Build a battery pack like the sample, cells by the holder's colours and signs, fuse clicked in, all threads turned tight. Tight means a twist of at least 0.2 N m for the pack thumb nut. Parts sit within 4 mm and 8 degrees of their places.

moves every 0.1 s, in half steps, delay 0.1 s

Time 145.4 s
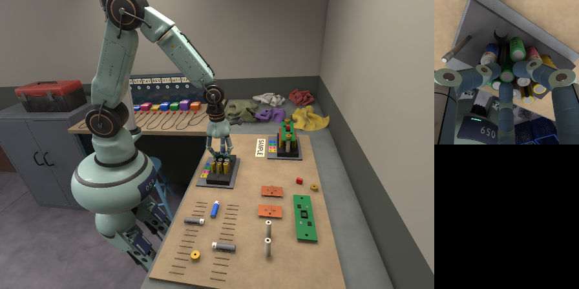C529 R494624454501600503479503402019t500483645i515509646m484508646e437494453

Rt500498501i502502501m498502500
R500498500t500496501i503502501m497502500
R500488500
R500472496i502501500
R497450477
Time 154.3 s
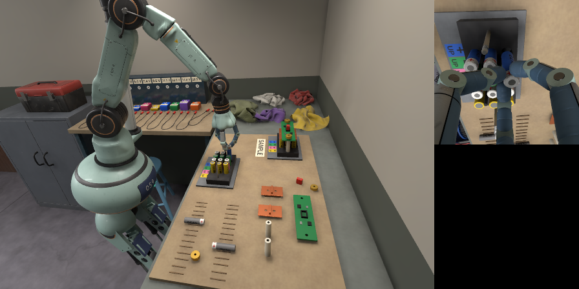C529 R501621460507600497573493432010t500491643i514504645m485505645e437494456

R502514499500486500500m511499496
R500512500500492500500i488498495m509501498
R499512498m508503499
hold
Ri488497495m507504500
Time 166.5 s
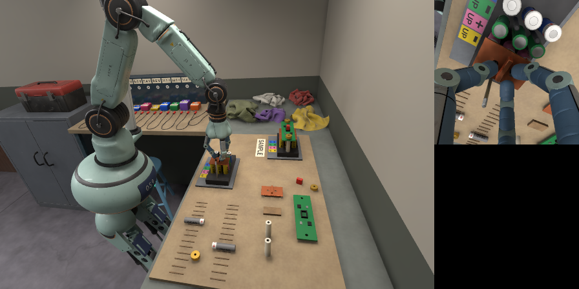C529 R493620444496600498598504478019t500480647i514509646m486509646e436494451

R569488455
R591504441502500499500m499500500
R603518433501500497500m499500500
R606526430500500496500
R604530430500500496500
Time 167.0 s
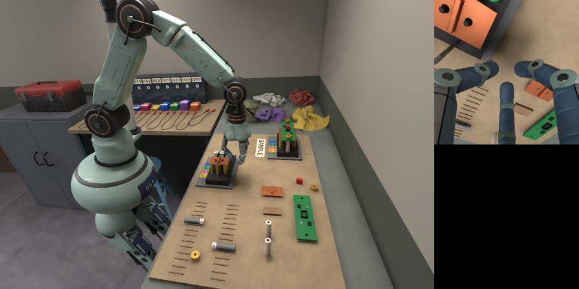C529 R512619432497600499598503478021t500481647i516510646m484509646e448502445

R599536433500500496500
R587538441500500496500
R563538460
R534536479
R513526491
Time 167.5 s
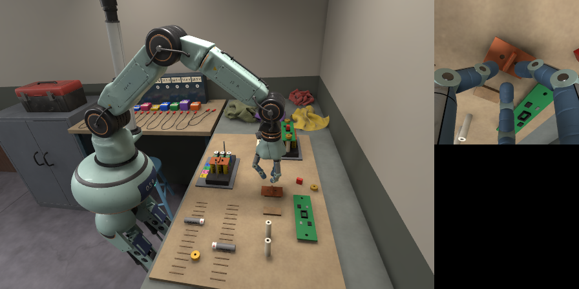C529 R536629416499600500598501478022t500481647i516510646m484510646e465520436

R504516498
R500508500
hold
hold
hold
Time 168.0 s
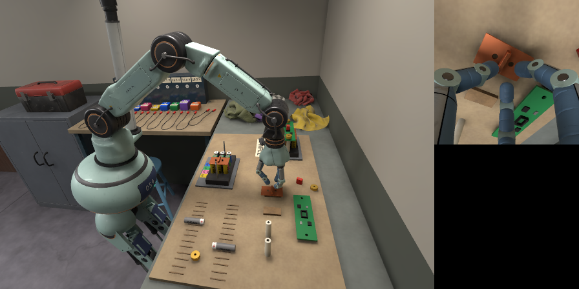C529 R538633415500600500598500478022t500481647i516510646m484510646e467523436

R500524500500496500500
R500544500500494500500
R500536500500496500500
R500516500t500505500i497497500m504498500
R498506501
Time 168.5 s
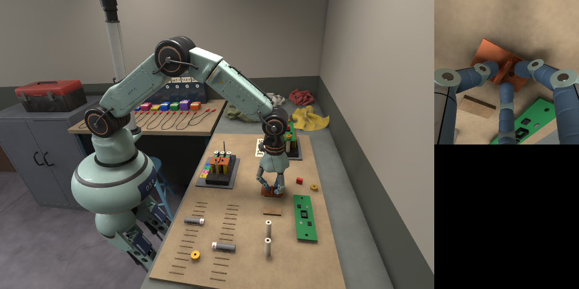C529 R538640415500600500598500481021t500481647i516510646m484510646e469526435

Rt500505500i496498500m504498500
Rt500505500i496498500m504497500
Rt500505500i496498500m504497500
Rt500499500i496498500m504497500
Rt500499500i496497500m500499500
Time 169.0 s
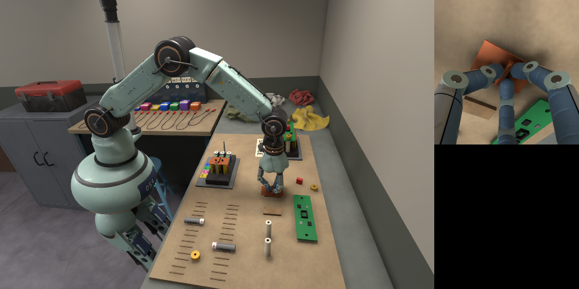C529 R537640415500600500598500481009t500487647i511507647m489506647e469526435

Ri495497500m499500500
Ri495497500
Ri495497500
Rt500503499i497498498m504498498
Rt500507497i494495495m508496496
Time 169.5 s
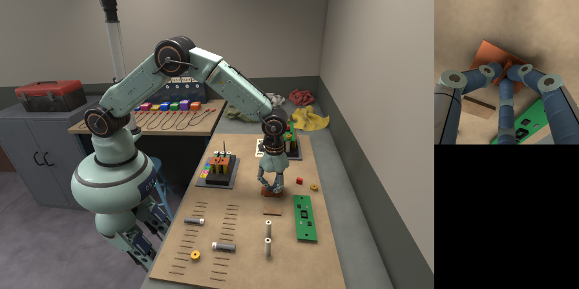C529 R538639415500600500598500481008t500485647i507505648m489506647e469526435

R499504498500500500500t500510496i490493493m512494494
Rt500509495i490492493m510494494
Rt500509496m508494495
hold
R500500500
R500490500
R496476504
